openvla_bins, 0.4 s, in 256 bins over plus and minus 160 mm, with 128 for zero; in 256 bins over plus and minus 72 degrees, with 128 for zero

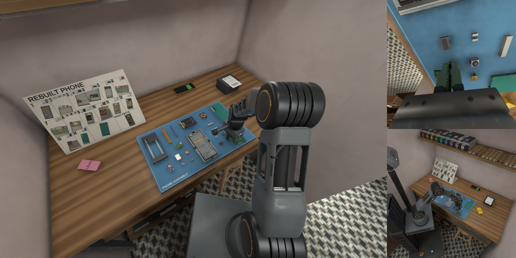R 191 44 800, 0 61 79, -51 -68 52, 6. Base. Head 10 53. Camera 696, 0 -61 -80

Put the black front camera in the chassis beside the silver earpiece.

118 118 118 128 128 128 15 128 128 128 128 128
